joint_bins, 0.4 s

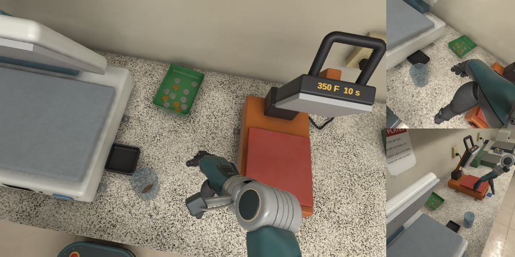R joints 50 112 -57 115 127 -53 -15, 358 -375 240, -18 29 -94, 95 29 -9, 96, tips 15 -12 123, 21 106 124, 4 106 125, -13 107 122, -28 104 102. Torso joints 739. Camera 217 -351 798, 45 1 -89, 17 -98 7

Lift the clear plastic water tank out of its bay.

124 68 125 77 159 85 105 255 128 128 128 128 128 128 128 128 128 128 128 128 128 128 128 128
